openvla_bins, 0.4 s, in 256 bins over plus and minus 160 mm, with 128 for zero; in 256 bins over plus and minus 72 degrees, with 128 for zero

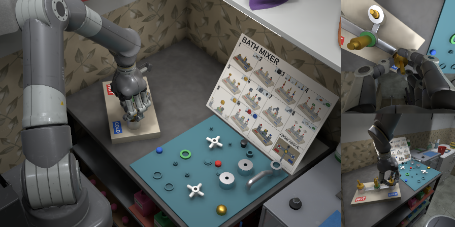R -134 -10 1778, 3 74 67, 65 50 -57, 31, tips 0 -21 174, 30 7 172, 0 33 180, -30 8 173. Base. Camera 1343, 0 -71 -71

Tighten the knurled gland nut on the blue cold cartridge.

129 128 128 128 138 138 27 128 129 128 128 127 128 128 127 127 128 127 127 128 128 128
